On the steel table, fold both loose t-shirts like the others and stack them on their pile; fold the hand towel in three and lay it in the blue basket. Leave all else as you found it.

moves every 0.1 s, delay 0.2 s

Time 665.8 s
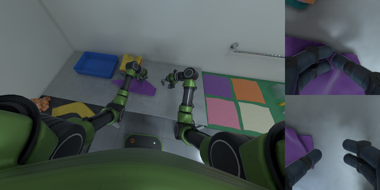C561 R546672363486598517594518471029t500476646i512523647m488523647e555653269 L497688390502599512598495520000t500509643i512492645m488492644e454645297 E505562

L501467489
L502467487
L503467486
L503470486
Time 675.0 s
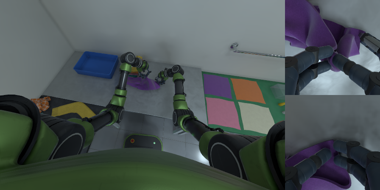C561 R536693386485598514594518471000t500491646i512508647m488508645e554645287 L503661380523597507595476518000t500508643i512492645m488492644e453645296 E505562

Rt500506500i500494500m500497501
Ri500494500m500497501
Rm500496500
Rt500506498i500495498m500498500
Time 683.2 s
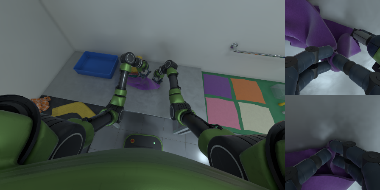C561 R532693386500600503598500483000t500490645i512505647m488506646e550640295 L503661380523597508595476519000t500508643i512492645m488492644e452646296 E505562

R510482494503504501500 L495496494502498501500
R512477494503504501500 L494495493502497501500
R514473493504505501500 L493494492502497501500
R515468492505505502500 L492492491503496501500
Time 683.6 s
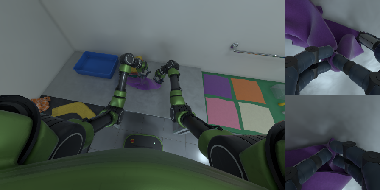C561 R535688385500600507598502479000t500490645i512505647m488506646e551642291 L502660378522597510595476520000t500508643i512492645m488492644e452647293 E505562

R515464492505506502500 L491490491503496501500
R514459491506507502500 L490487492503495501500
R511454490506508502500 L490484494504495501500
R508450489507508503500 L490482496505495501500
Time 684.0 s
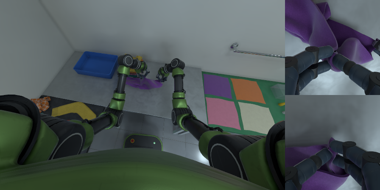C561 R540678383499599512596505473000t500490645i512505647m488506646e553645287 L499657376521597514594477524000t500508643i512492645m488492644e451649290 E505562

R505448488508508503500 L491480497506494500500
R503445488509509503500 L491477498507494500500
R501442486509509503500 L492473499508493500500
R500440486510509504500 L492469499508493500500
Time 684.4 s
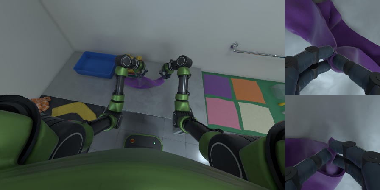C561 R543661380497598522593511465000t500490645i512505647m488506646e554646284 L496651375519596521593475529000t500508643i512492645m488492644e450650288 E505562

R500439486510509504500 L492467499509493499500
R500439487510509504500 L492465499509493499500m500507498
R500439488509508503500 L492464499509493499500
R500441491509508503500 L493463499508494499500
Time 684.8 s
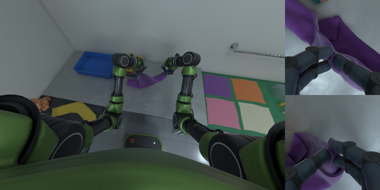C561 R543640376496594534588519457000t500490645i512505647m488506646e554646284 L493641376518593532590472534000t500508643i512492645m488492644e450650288 E505562

R500442494510508504500 L493463499508494499500t500491496
R499444496510508504500 L493464499509495499500i500507497
R499445497510508504500 L493464500509495498500
R498447497510508504500 L493462501510496497500
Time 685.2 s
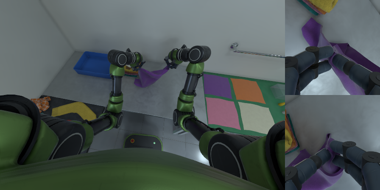C561 R543620373496589545583528451000t500490645i512505646m488506646e555643289 L490628376516589542587467537000t500508643i512493645m488492645e451648291 E505562

R497448498510507504500 L493462502510496497500
R496452499509507504500 L494463503509496497500
R495455499509506503500 L495465503508496497500m500507497
R495460498508506503500 L495467504508496498500
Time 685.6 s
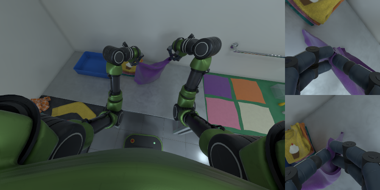C561 R543602373497583555576537448000t500490645i512504646m488506646e554638297 L488616377517583553584460537000t500508643i512493645m488492645e451647294 E505562

R496464498507505503500 L496471503507497498500
R496470498506505503500 L497474502506498498500
R496474499506504502500 L497478502505498498500
R497479499505503501500 L497481502505498499500
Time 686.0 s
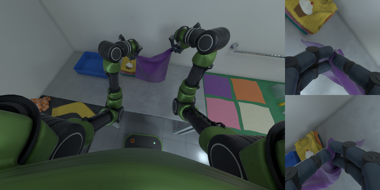C561 R541588373498578562571545446000t500490645i512504646m488506646e553634303 L487605379517578560581454537000t500508643i512493645m488493645e452644298 E505562

R498484499504503501500 L498485501
R499488498 L499490500503499500500
R499492498 L500493499
hold
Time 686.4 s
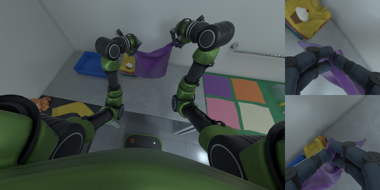C561 R540581373499575567568549446000t500490645i512504646m488506646e552631305 L486599380517575564579451536000t500508643i512493645m488493644e453643301 E505562

R499498499 L500497499
hold
hold
hold
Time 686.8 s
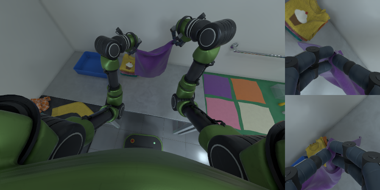C561 R540580373500574567568549446000t500490645i512504646m488506646e551631306 L486597380516574565579451536000t500508643i512493645m488493644e453643301 E505562

hold
hold
hold
hold
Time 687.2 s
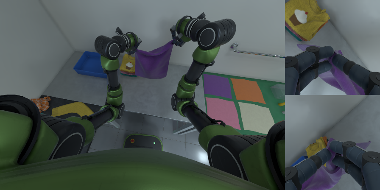C561 R540580373500574567568549446000t500490645i512504646m488506646e551631306 L486597380517574565579451536000t500508643i512493645m488493644e453643301 E505562

hold
hold
hold
hold
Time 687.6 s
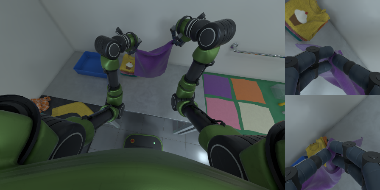C561 R540580373500574567568549446000t500490645i512504646m488506646e551631306 L486597380517574565579451536000t500508643i512493645m488493644e453643301 E505562

hold
hold
L500499499500500499500
hold
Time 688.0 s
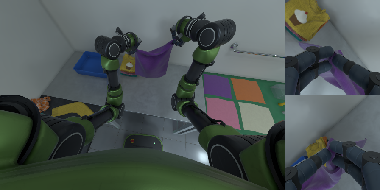C561 R540580373500574567568549446000t500490645i512504646m488506646e551631306 L486597380517574565579451536000t500508643i512493645m488493644e453643301 E505562

hold
hold
hold
hold
